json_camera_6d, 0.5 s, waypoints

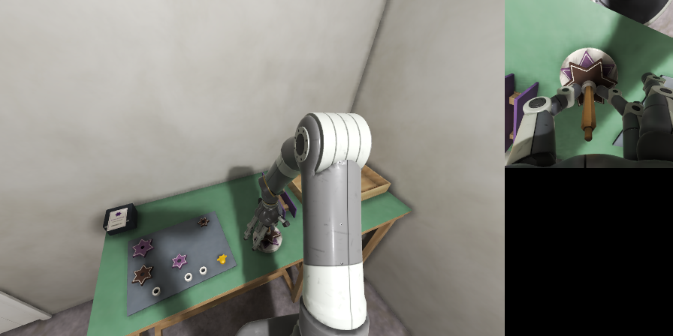R 70 276 887, 0 78 63, -79 39 -48, 26, tips 0 -26 176, 30 99 175, 0 23 178, -30 98 174. Base. Camera 854, 0 -78 -63
{"arm": {"position": [0.070, 0.276, 0.887], "rotation": [0.615, 0.497, -0.612, -0.788, 0.390, -0.476], "gripper": 0.026, "thumb": [0.000, -0.026, 0.176], "index": [0.030, 0.099, 0.175], "middle": [0.000, 0.023, 0.178], "ring": [-0.030, 0.098, 0.174]}, "base": [0.000, 0.000, 0.000]}

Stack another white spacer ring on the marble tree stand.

{"arm": {"position": [0.070, 0.241, 0.859], "rotation": [0.615, 0.497, -0.612, -0.788, 0.389, -0.477], "gripper": 0.033, "thumb": [0.000, -0.029, 0.176], "index": [0.030, 0.109, 0.169], "middle": [0.000, 0.027, 0.178], "ring": [-0.030, 0.109, 0.168]}, "base": [0.000, 0.000, 0.000]}
